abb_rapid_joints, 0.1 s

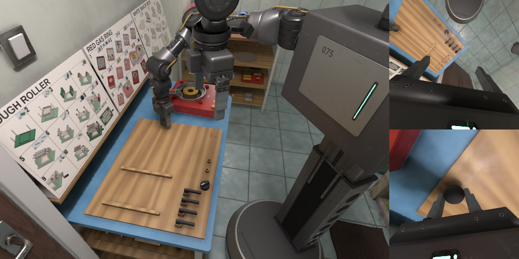R joints 80 57 -116 81 -56 0 93, 482 -506 51, 0 0 -100, -39 92 0, 47. L joints 143 -9 -118 89 -52 53 -167, 455 -48 487, 0 0 -100, 0 100 0, 110. Torso joints 854. Base. Camera 621 331 779, -24 -69 -69, -94 33 0
T_ROB_R: MoveAbsJ [80.5,56.9,-115.9,81.4,-55.6,-0.4,92.8], vmax, fine, tool0;
T_ROB_R: g_MoveTo 46.6;
T_ROB_L: MoveAbsJ [142.6,-9.0,-117.9,88.6,-52.0,52.7,-167.2], vmax, fine, tool0;
T_ROB_L: g_MoveTo 110.0;
Set_torso [854.4];
Set_base [0.0,0.0,0.0];

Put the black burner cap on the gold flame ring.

T_ROB_R: MoveAbsJ [84.4,59.1,-114.7,85.0,-60.4,-0.3,93.7], vmax, fine, tool0;
T_ROB_R: g_MoveTo 37.2;
Set_base [0.0,-0.1,0.0];
